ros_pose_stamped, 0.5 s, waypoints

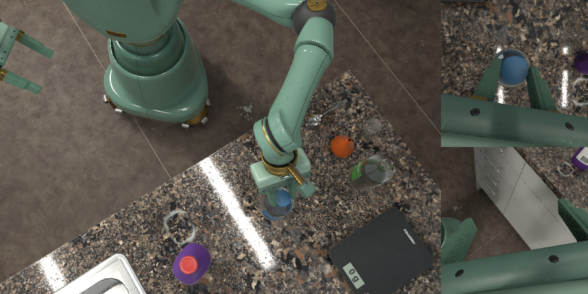R 399 -48 215, 9 79 -60, 88 22 42, 110. L 557 545 192, 38 24 -89, 53 -85 0, 35. Camera 702 436 1125, -23 -5 -97, -22 98 0
right_pose: {position: {x: 0.3985, y: -0.0475, z: 0.2151}, orientation: {x: -0.481, y: -0.755, z: -0.401, w: 0.196}}
right_gripper: {position: 0.1100}
left_pose: {position: {x: 0.5571, y: 0.5448, z: 0.1918}, orientation: {x: -0.934, y: -0.270, z: -0.224, w: 0.065}}
left_gripper: {position: 0.0352}

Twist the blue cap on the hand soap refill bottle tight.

right_pose: {position: {x: 0.3984, y: -0.0477, z: 0.2151}, orientation: {x: -0.481, y: -0.755, z: -0.401, w: 0.196}}
left_pose: {position: {x: 0.5574, y: 0.5439, z: 0.1915}, orientation: {x: -0.934, y: -0.270, z: -0.224, w: 0.065}}
left_gripper: {position: 0.0758}
